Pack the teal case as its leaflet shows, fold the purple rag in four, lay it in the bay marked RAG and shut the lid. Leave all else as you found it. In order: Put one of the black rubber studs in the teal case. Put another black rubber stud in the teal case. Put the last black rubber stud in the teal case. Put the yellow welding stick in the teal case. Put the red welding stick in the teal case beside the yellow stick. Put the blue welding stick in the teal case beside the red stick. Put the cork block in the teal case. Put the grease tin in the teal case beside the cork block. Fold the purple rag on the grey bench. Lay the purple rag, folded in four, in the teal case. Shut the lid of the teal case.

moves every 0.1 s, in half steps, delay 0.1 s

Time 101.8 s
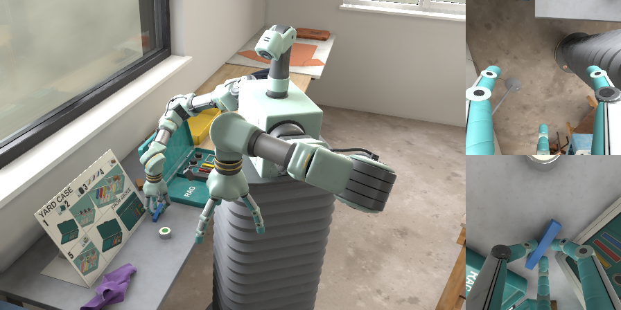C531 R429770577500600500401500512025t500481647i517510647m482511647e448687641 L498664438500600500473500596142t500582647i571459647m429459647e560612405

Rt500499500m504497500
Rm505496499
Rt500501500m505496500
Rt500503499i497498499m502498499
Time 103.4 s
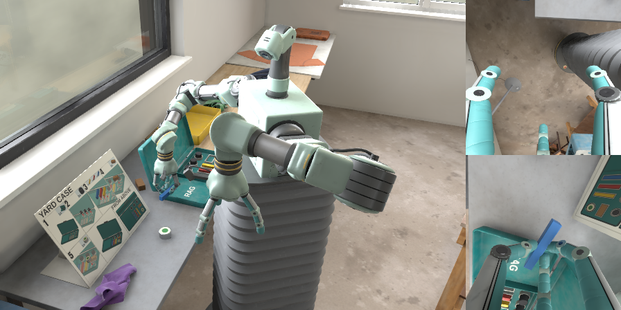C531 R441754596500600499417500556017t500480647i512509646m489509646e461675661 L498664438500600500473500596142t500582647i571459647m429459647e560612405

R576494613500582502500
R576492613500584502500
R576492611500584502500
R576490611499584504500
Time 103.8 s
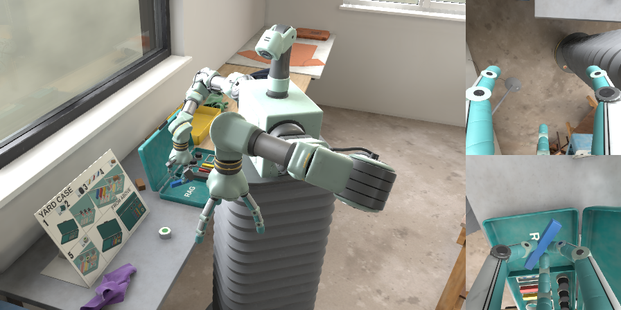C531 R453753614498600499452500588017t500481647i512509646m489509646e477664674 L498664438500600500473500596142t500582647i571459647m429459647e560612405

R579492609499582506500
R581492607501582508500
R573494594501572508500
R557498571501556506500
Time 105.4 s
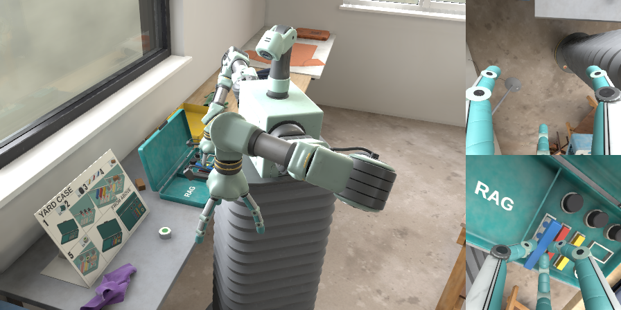C531 R475758644490599503530500596017t500480647i512508646m488508646e503647684 L498665438500600500473500596142t500582647i571459647m429459647e560612406

hold
R502498498
R502500498498500500500
R502508500494498489500
R502518500487498480500e464502496
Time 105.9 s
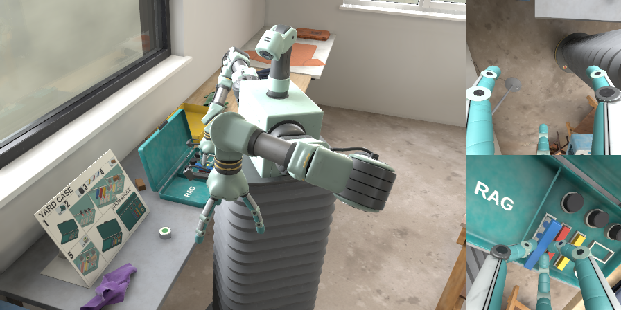C531 R475758644490599503530500595017t500480647i512508646m488508646e504648684 L498664438500600500473500596142t500582647i571459647m429459647e560612406

R498530500483498471500
R496538499483498469500
R496540499488498478500
R498536500
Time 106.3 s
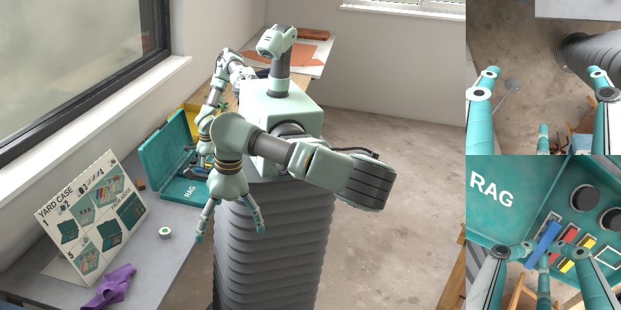C531 R475764644506600494529504596017t500480647i512508646m488508646e497648683 L498664438500600500473500596142t500582647i571459647m429459647e560611405

R500524500497500495500
R498514502500502500500
R500510500504500511500
R504510501506500521500
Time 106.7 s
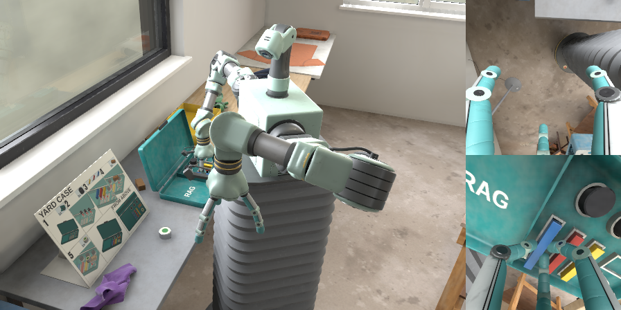C531 R474768644509599492529505596017t500480647i512508646m488508646e491651681 L498664438500600500473500596142t500582647i571459647m429459647e560611405

R506506499506500521500i499495499
R505502497
hold
R502500498500500502500t500506498i497497498m503497498
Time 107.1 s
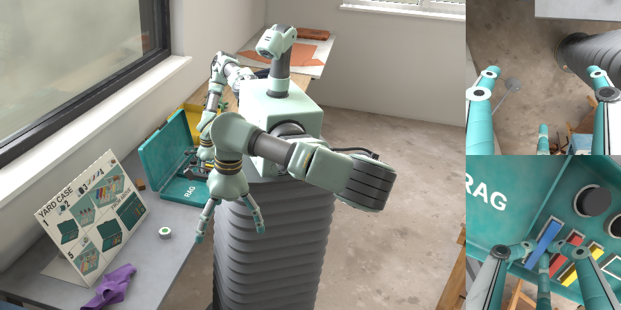C531 R474769644499600496529505596017t500480647i512508646m489508646e491652681 L498664438500600500473500596142t500582647i571459647m429459647e560611405

hold
hold
hold
Rt500503499i499498499m501498499
Rt500499500i500500501m499500500
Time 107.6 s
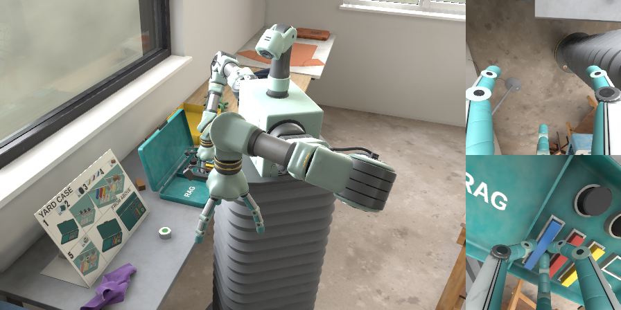C531 R474769644498600495528505596016t500480647i512508645m489508645e491652681 L498664438500600500473500596142t500582647i571459647m429459647e560611405

Rt500498500i501501500m498501500
Rt500497500i503501500m497502500
Rt500497500i504502500m496502500
Rt500497499i505502500
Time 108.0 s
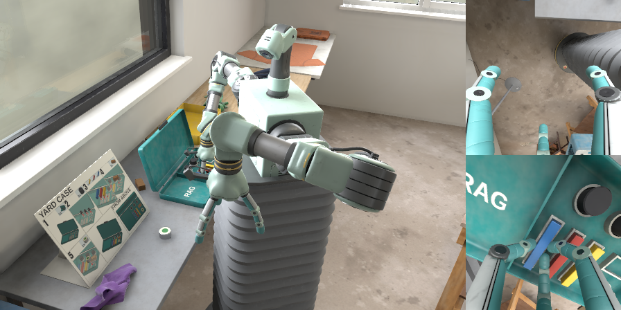C531 R474769644498600495528505596019t500477647i512509645m488509645e491652681 L498664438500600500473500596142t500582647i571459647m429459647e560611405

Rt500499500i504502501m496502501
Ri504502501
R502486500i503502501m497502501
R502468500
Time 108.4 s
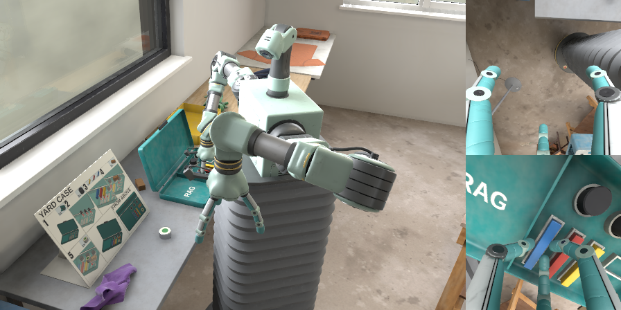C531 R474769644498600495528505596026t500476647i517510645m484511645e492651681 L498664438500600500473500596142t500582647i571459647m429459647e560611405

R496440499500502500500i502501501m497502501
R490412496500508500500m497501501
R473386489498518502500i502500500
R456368484498530502500t500501499
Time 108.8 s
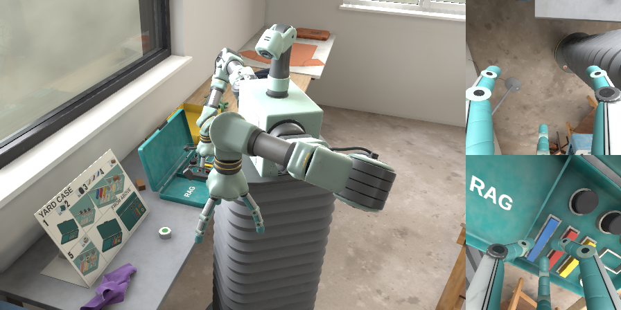C531 R474762644498600495530505595030t500475647i519512646m481512646e498648683 L498664438500600500473500596142t500582647i571459647m429459647e560611405

R437360479496542501500i501500500
R423360475494550501500
R411366473494556501500m499499500
R401372473492560501500
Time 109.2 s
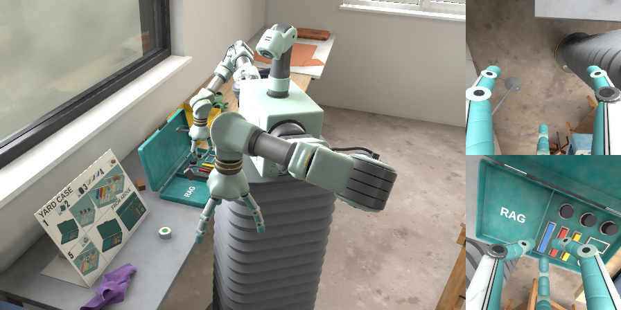C531 R465740641496600494548507587031t500476646i520512646m480512647e508641684 L498664438500600500473500596142t500582647i571459647m429459647e560611405

R391378475492564499500m499500500
R380388477492568497500
R370402480493570493500
R361418482492574490500
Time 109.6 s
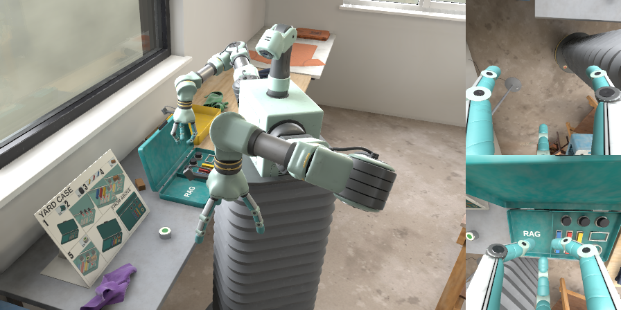C531 R445718636494599492578510561031t500476646i520512646m479512647e500643683 L498664438500600500473500596142t500582647i571459647m429459647e560611405

R352440485492576486500
R346462490494578485500
R345490492497580481500
R353514493499582480500
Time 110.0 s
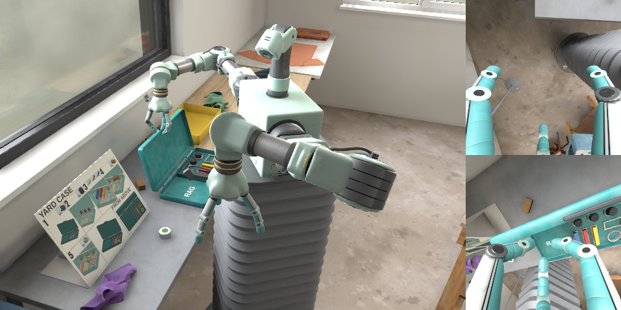C531 R420709634498599489597504522031t500476646i520512646m479512647e478648677 L498664438500600500473500596142t500582647i571459647m429459647e560611405

R371542492503584480500
R394564492507584481500
R422586491511584484500
R451602488513584484500
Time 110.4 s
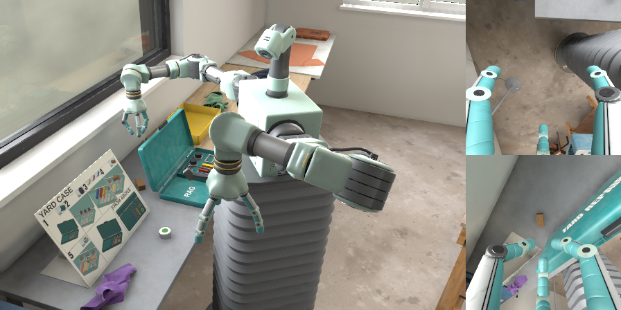C531 R399716633505599490597492475031t500476646i520512646m479512647e459655665 L498664438500600500473500596142t500582647i571459647m429459647e560612405

R479618482515584486500
R504630478518584489500e472556463
R523638475519580493500e485562471
R535640476519574495500
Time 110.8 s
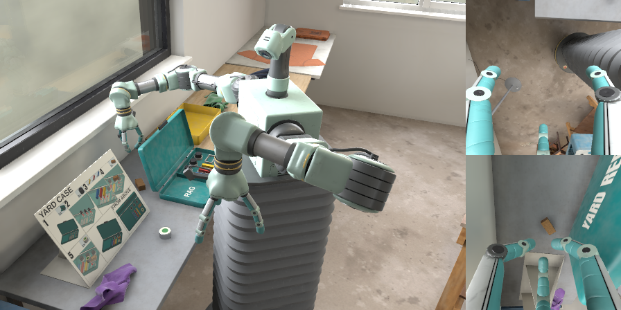C531 R395735630510599494573489433031t500476646i520512646m479512647e453664658 L498664438500600500473500596142t500582647i571459647m429459647e560612405

R536626480514560498500
R531600485510542500500
R522566492506524501500
R513534496
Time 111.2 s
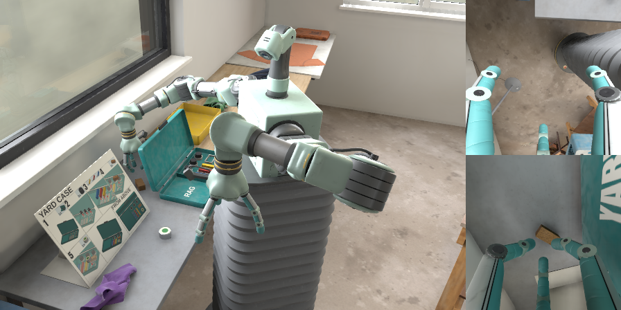C531 R400754627511599499550494413031t500476646i520512646m479512647e454672656 L498664438500600500473500596142t500582647i571459647m429459647e560612405

R506512499500504500500
hold
hold
hold
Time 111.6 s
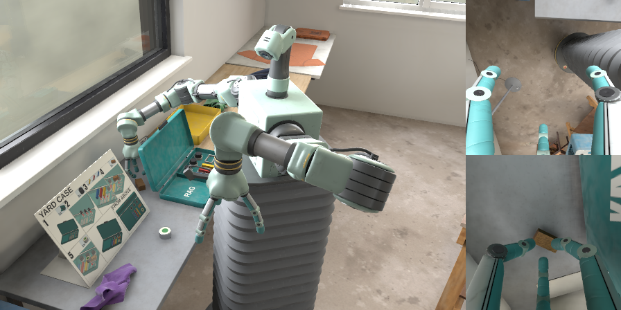C531 R401759627511599500545495411031t500476646i520512646m479512647e454674656 L498664438500600500473500596142t500582647i571459647m429459647e560612405

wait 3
R502496500
hold
hold
Rt500492500i507504500m493504500
hold
hold
Rm498501500
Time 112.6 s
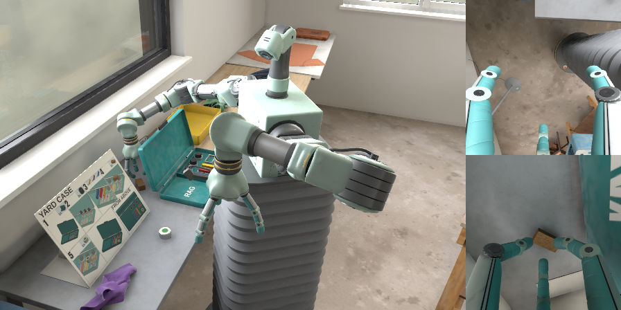C531 R401759627511599499545495411044t500469646i526515646m474515647e454674656 L498664438500600500473500596142t500582647i571459647m429459647e560612405

R504504501
R504514501
R504530499
R504542499500498500500
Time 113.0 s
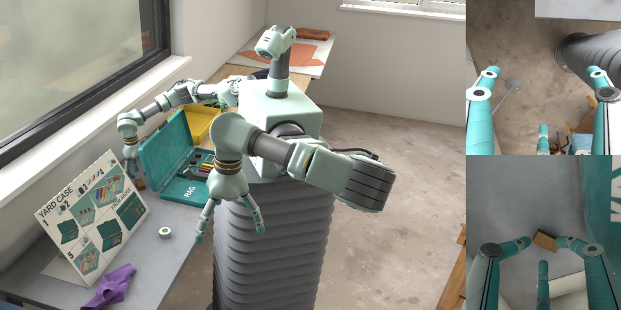C531 R401759627511599499545495411047t500468646i527516646m473516647e454675655 L498664438500600500473500596142t500582647i571459647m429459647e560612405

R504546499
R504542501
R506532499
hold
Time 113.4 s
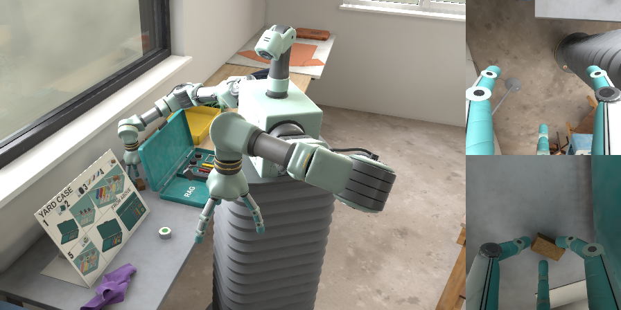C531 R401768627511599500546495411047t500468646i527516646m473516647e454679653 L498664438500600500473500596142t500582647i571459647m429459647e560612405

hold
hold
hold
Rt500504500i496498500m504497500
hold
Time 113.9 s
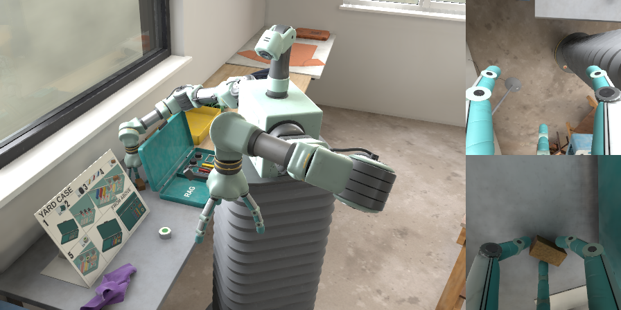C531 R402769626511599500546495411047t500469646i527516646m473516647e454680653 L498664438500600500473500596142t500582647i571459647m429459647e560612405

Rt500504500i496498500m505497500
Rt500504500i496498500m505498500
Rt500504500i496498500m505498500
Rt500504500i496498500m505497500
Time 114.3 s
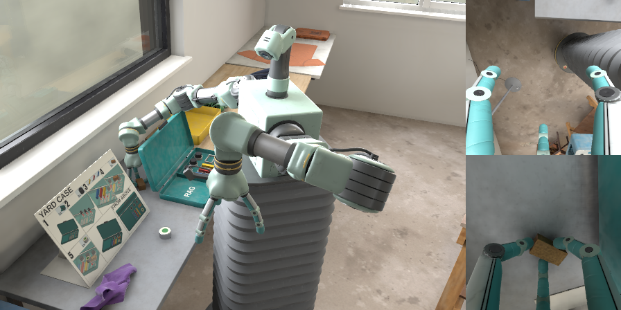C531 R402769626511599500546495411037t500473646i523513646m478513647e454680653 L498664438500600500473500596142t500582647i571459647m429459647e560612405

Rt500501499i497498499m504498498
Rt500503499i495497498m506496497
R500488500m506497497
R498468500
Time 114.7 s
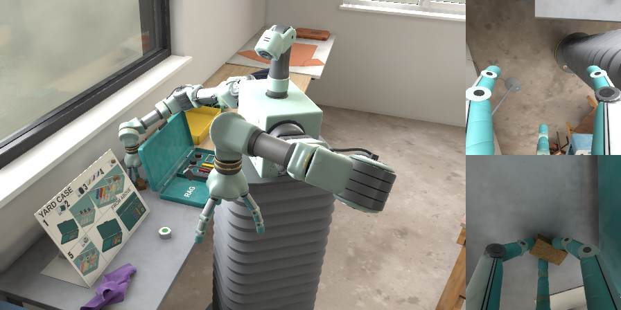C531 R402769627511599500546495411034t500475646i522512647m479511647e454680653 L498664438500600500473500596142t500582647i571459647m429459647e560612405

R491438503500498502500t500503499i495498498m505498498
R485410506498494502500
R476384512493484503500
R468364519489474506500
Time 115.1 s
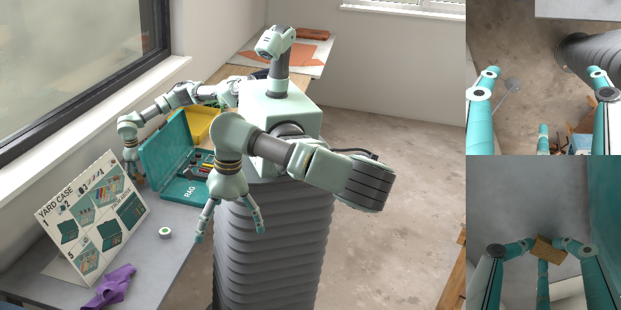C531 R400760627510599499548495412033t500475646i522512647m479511647e454676655 L498664438500600500473500596142t500582647i571459647m429459647e560612405

R465350526485462507500
R466344531482454511500
R476342534482446513500
R492340537483438515500
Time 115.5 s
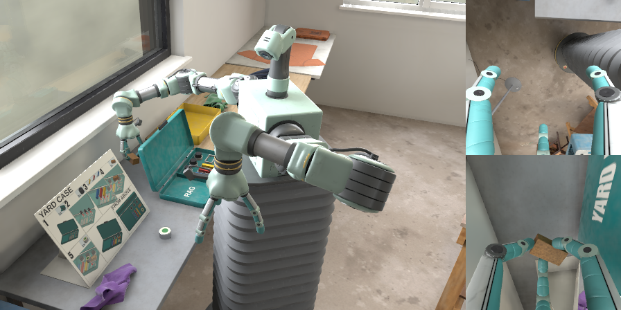C531 R393733632505599492568490427033t500475646i522512646m479511647e455662661 L498664438500600500473500596142t500582647i571459647m429459647e560612405

R520348538485430518500
R559360537489424518500
R597388535495422519500
R628418532499422518500
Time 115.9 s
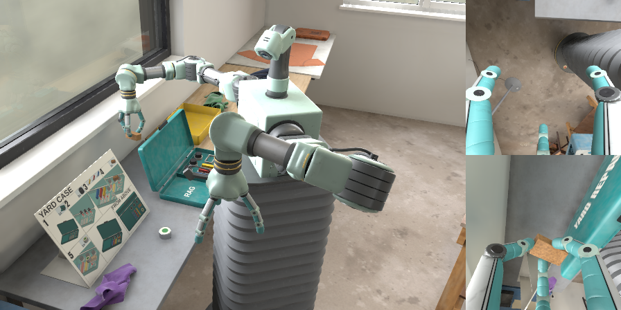C531 R399710638500599486592495461033t500475646i522512646m479511647e466652670 L498664438500600500473500596142t500582647i571459647m429459647e560612405

R649454532506426515500
R659482532508428512500
R658508535512432510500
R656528539515432507500m505499498
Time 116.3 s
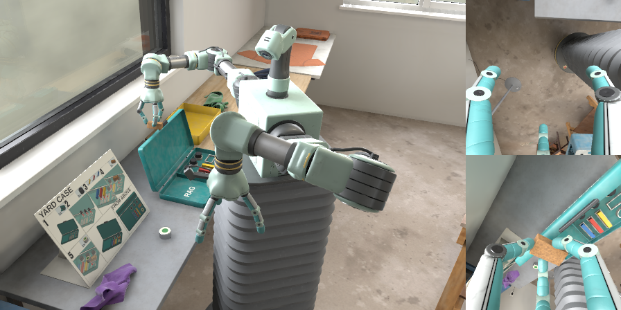C531 R424705643497599489600504502033t500475646i522512646m479511647e489645681 L498664438500600500473500596142t500582647i571459647m429459647e560612405

R649544544517432505500e630464524
R641558551518430503500e625466516
R632572559520430501500e612470507
R620584567522428500500e591470500
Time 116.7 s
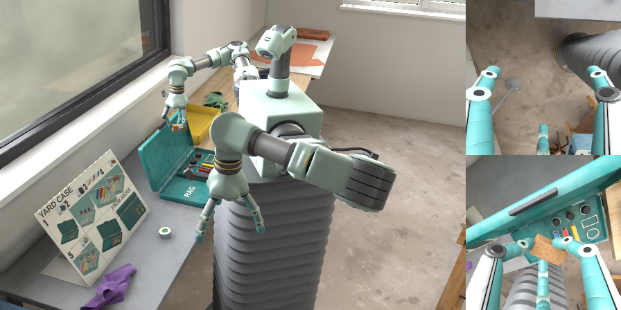C531 R447714651496600498591504540033t500475646i522512646m479512646e510639684 L498664438500600500473500596142t500582647i571459647m429459647e560612406

R609594574523428496500e569470498
R598602578523428494500e543476495
R587608582524430492500e521482497
R579614583524430490500e498494500
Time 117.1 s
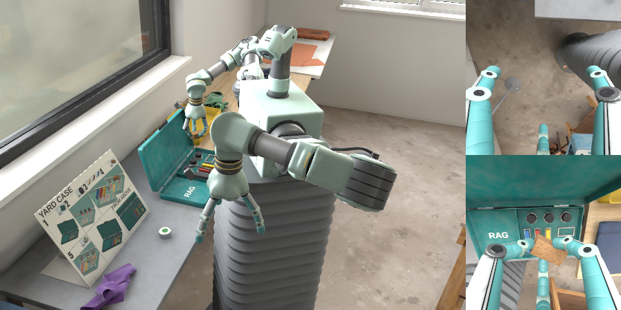C531 R462728662497600509571496570033t500475646i522512646m479512646e519636684 L498664438500600500473500596142t500582647i571459647m429459647e560611406

R569618581524434490500e477508502
R560618577522438488500e459524503
R548608565518450489500
R533590546514466492500
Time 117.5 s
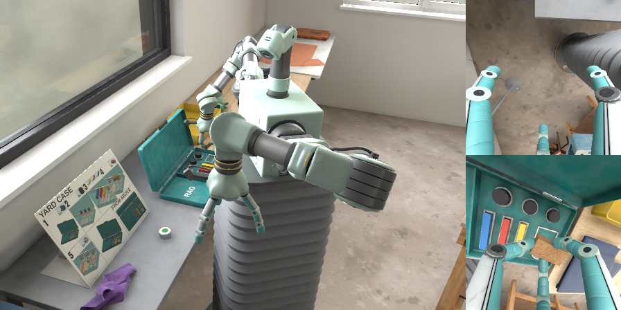C531 R474750677498598522537480591033t500475646i522512646m479512646e515638684 L498665438500600500473500596142t500582647i571459647m429459647e560612405

R520560526507480495500
R508532512i494498498
R504510503
hold
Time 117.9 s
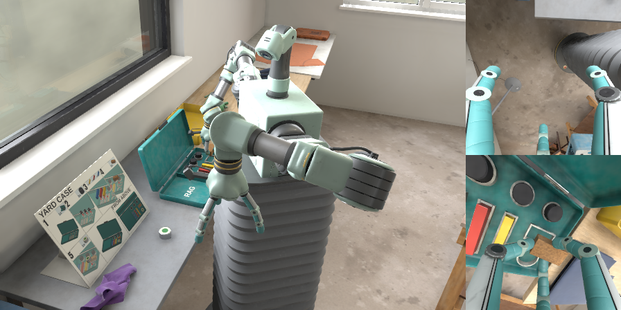C531 R476758681498597525528477593033t500475646i522513646m479512646e510641684 L498664438500600500473500596142t500582647i571459647m429459647e560612406

hold
R503518494502498502500
R503540492503498507500
R501552494
R501544496501498504500
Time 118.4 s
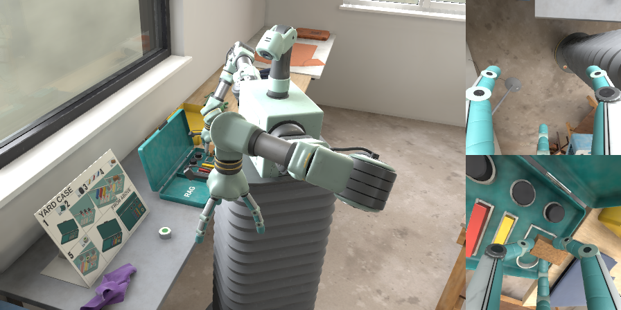C531 R477762680496597526528476593033t500475646i522513646m479512646e506644684 L498664438500600500473500596142t500582647i571459647m429459647e560612406

R499528496
R501514494496500501500e478506496
R504510499481500505500m505499499
R505508505464500510500
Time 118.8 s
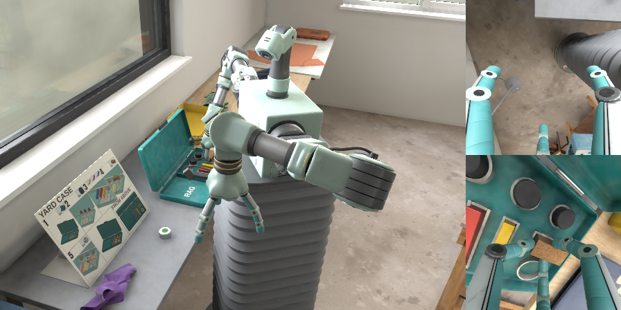C531 R476767679495597525528477593033t500476646i522513646m479512646e503646684 L498664438500600500473500596142t500582647i571459647m429459647e560612406

R505506509466500510500
Ri494497497
hold
hold
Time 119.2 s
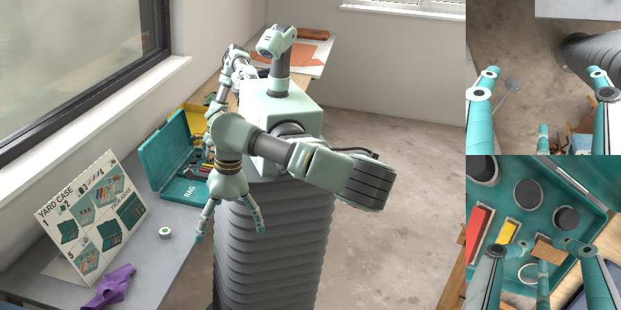C531 R477768680490599509528494596033t500476646i521512646m479512647e505644684 L498664438500600500473500596142t500582647i571459647m429459647e560611405

hold
Ri496498499m504499499
R502498500t500501500i499499500m501500500
Rt500499500i501500500m499500500
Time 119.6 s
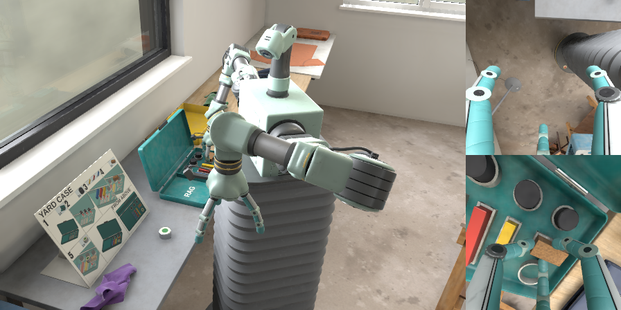C531 R476768680490599509529494596033t500475646i522512646m479512647e505644684 L498664438500600500473500596142t500582647i571459647m429459647e560611405

Rt500498500i502501500m498501500
Rt500496500i503502500m497502500
Rt500495500i503503500m496503500
Rt500492500i506504500m492505500
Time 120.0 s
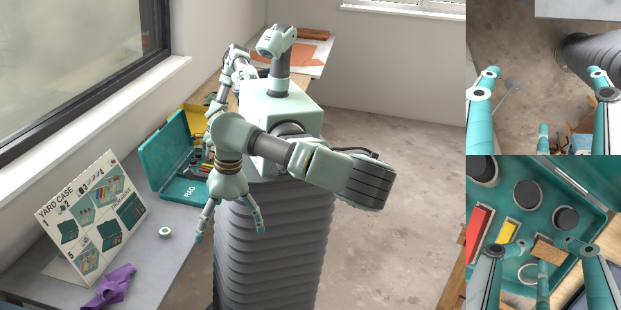C531 R476768680490599509528495596039t500472646i524513646m476513647e505644684 L498664438500600500473500596142t500582647i571459647m429459647e560611405

hold
Ri504502500
hold
R502494500
R502478500i501501500
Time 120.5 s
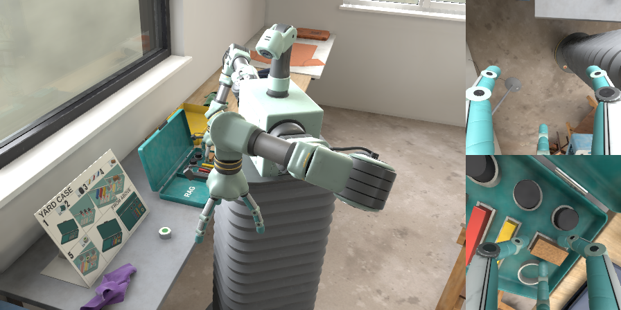C531 R476768680490599509528495596054t500465646i529517646m469517647e505644684 L498664438500600500473500596142t500582647i571459647m429459647e560611405

R501458496
R497434481500502500500
R493422458500504500500
R482432418498510498500
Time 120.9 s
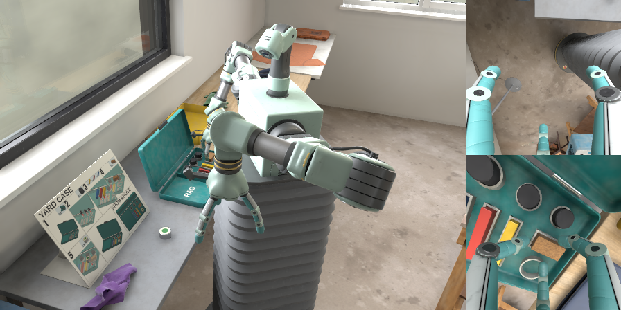C531 R476761679490599509529495596055t500465646i530518646m469517647e510638684 L498664438500600500473500596142t500582647i571459647m429459647e560611405

R472452381498514498500
R464474356497516495500
R461488347499518496500
R460496345499518496500
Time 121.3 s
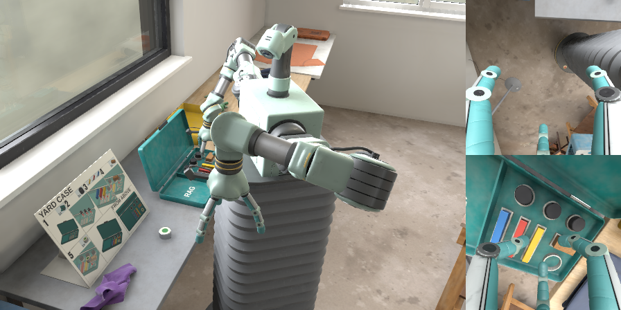C531 R472754663492599508535495594055t500465646i530518646m469517647e508638684 L498664438500600500473500596142t500582647i571459647m429459647e560611405

R460500345498518498500
R462500345498518498500
R462500345499518496500
R462500343499518496500
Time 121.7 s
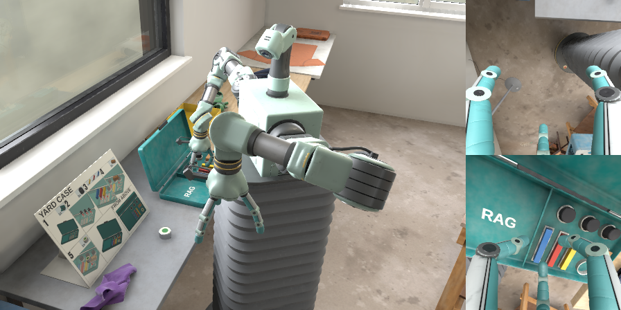C531 R464754635495600508545495589055t500465646i530518646m469517647e485653679 L498664438500600500473500596142t500582647i571459647m429459647e560611405

R462498343499518496500
R462496343499518496500e356576404
R462496345499518496500e361568389
R462494345499518496500e369558378
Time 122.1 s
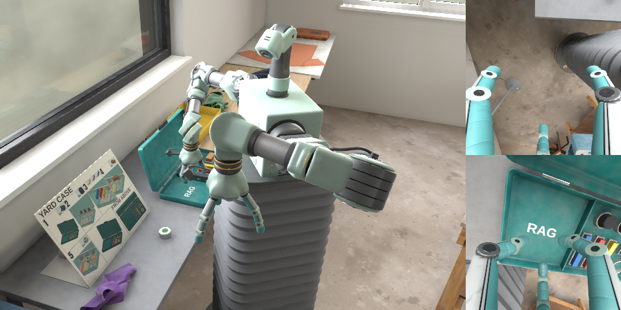C531 R459754612498600508553494585055t500465646i530518646m469517647e467663669 L498664438500600500473500596142t500582647i571459647m429459647e560611405

R462492345499516496500e382552370
R462492345499516496500e394544362
R460492345499516496500
R460494345499518496500
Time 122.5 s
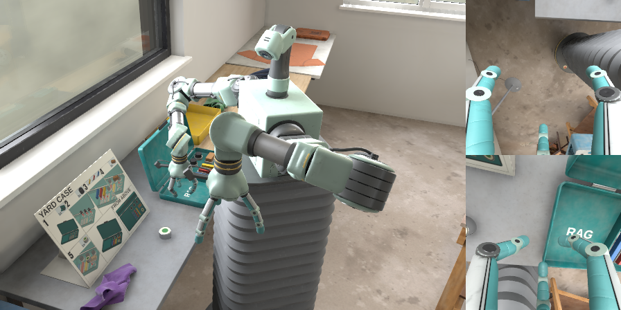C531 R451753583502600507562493578055t500465646i530518646m469517647e443674643 L498664438500600500473500596142t500582647i571459647m429459647e560612405

R460494345498518498500
R463502351498518498500
R467510362498516498500
R476522394498512498500
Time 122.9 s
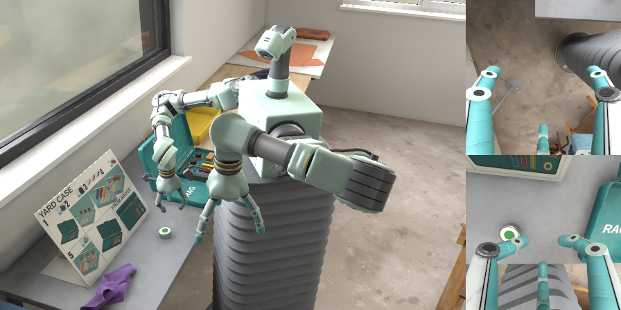C531 R445753561504600507568492573055t500465646i530518646m469517647e435678625 L498664438500600500473500596142t500582647i571459647m429459647e560612406

R486530431498508498500
R494526466
hold
hold
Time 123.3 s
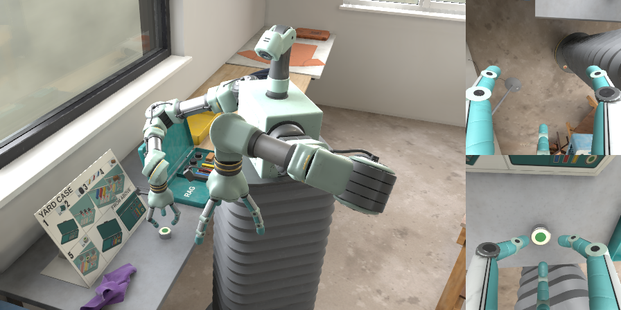C531 R441757546507600507572491568055t500465646i530518646m469517647e432683611 L498665437500600500473500596142t500582647i571459647m429459647e560612405

hold
hold
hold
hold
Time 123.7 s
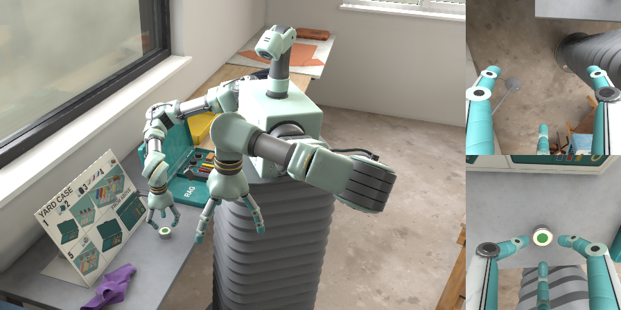C531 R441758546506600506572491568055t500465646i530518646m469517647e433683611 L498664438500600500473500596142t500582647i571459647m429459647e560612405

hold
R501498504
hold
R501498504
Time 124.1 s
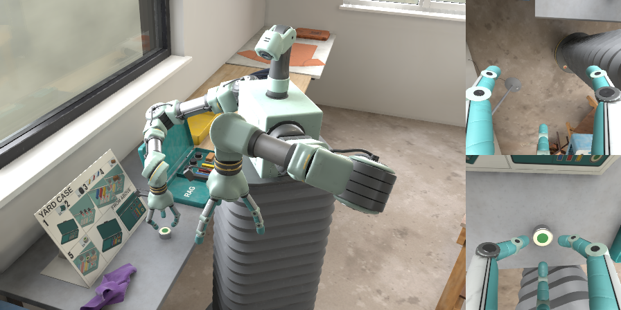C531 R441758546506600506572491568055t500465646i530518646m469517647e433683611 L498665438500600500473500596142t500582647i571459647m429459647e560612405

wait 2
R499510504t500499500i501500500
R499524504
R501540506
R503546507
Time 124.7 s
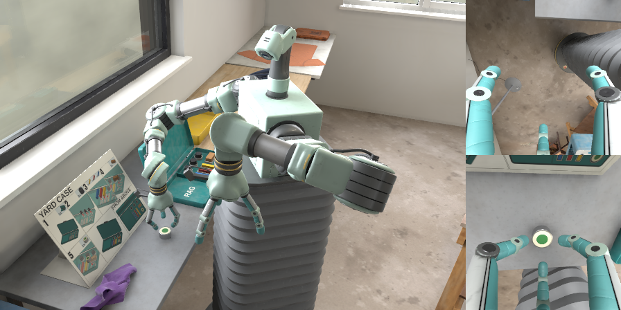C531 R441760546506600506572491568055t500465646i531518646m469517647e433684611 L498665437500600500473500596142t500582647i571459647m429459647e560612405

R503546507
R503538505
R504524503
R504512503
